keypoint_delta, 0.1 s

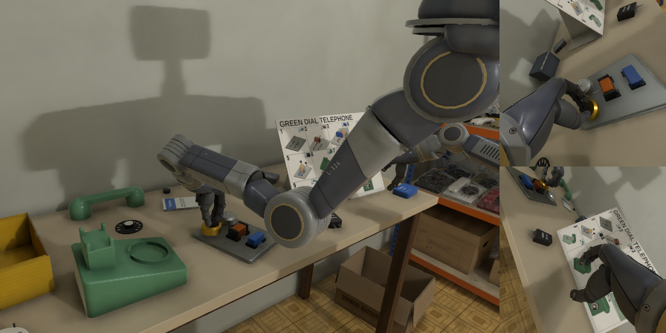R 410 376 955, -21 93 29, -93 -28 23, 63, tips 14 7 125, 24 85 125, 6 86 126, -9 40 66, -21 39 59. L -78 438 787, 0 100 -1, -45 -1 -89, 15, tips 16 -34 124, 24 -63 125, 6 -65 124, -10 -41 59, -21 -40 53. Base. Camera 489, 2 34 94, 100 -5 0

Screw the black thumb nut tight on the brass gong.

R500500500504501499496499501t500500500i500501500m500500500r500500500l501501500 L499505500507499513495499486t503473487i498516494m500510496r500499498l500500499 B500500500
